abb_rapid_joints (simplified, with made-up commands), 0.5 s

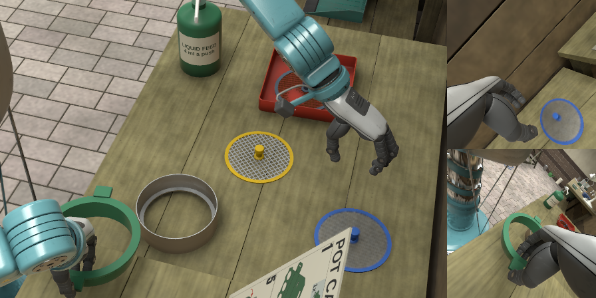R joints 41 20 -44 97 63 -93 -58, 408 -79 156, 5 -15 -99, -31 94 -16, 28, tips 15 23 124, 22 65 126, 5 67 125. L joints 92 27 -122 49 79 -28 47, 698 298 177, 3 0 -100, -100 -9 -3, 50, tips 15 -14 124, 21 -79 126, 4 -79 125. Torso joints 312. Base. Camera 823 -430 983, -30 60 -74, 89 45 0
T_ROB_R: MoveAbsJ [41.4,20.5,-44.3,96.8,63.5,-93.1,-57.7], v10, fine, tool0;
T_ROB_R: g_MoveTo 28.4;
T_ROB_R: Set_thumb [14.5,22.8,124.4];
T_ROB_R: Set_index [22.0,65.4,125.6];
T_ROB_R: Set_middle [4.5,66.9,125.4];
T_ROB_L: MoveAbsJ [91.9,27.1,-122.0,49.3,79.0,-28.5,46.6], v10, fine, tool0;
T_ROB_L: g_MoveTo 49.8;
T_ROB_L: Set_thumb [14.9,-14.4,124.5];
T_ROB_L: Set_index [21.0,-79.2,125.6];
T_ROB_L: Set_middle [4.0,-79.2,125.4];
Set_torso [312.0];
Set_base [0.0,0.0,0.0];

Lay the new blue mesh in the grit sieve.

T_ROB_R: MoveAbsJ [41.9,18.3,-45.6,96.3,62.4,-93.0,-56.5], v20, fine, tool0;
T_ROB_R: g_MoveTo 13.6;
T_ROB_R: Set_thumb [17.5,48.8,116.4];
T_ROB_R: Set_index [20.8,48.8,120.3];
T_ROB_R: Set_middle [4.2,56.9,121.4];
T_ROB_L: MoveAbsJ [92.0,27.1,-122.0,49.4,79.0,-28.5,46.7], v40, fine, tool0;
T_ROB_L: Set_thumb [15.0,-13.9,124.5];
T_ROB_L: Set_index [21.0,-79.2,125.7];
T_ROB_L: Set_middle [4.0,-78.8,125.3];
Set_base [2.1,-14.0,-0.2];
